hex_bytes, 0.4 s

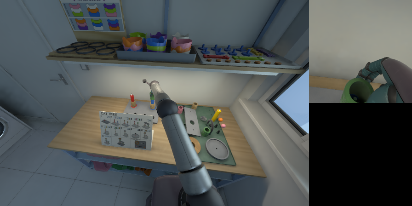R -18 638 801, -28 95 14, 45 0 89, 47, tips 14 15 125, 24 78 126, 5 77 125, -11 43 56, -22 41 51. Base. Camera 861, 0 69 73, 100 0 0

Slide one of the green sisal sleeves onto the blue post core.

7477FCA2D800800800A917FF8357F48027F48087FB7F17F8800800800800800800800800800
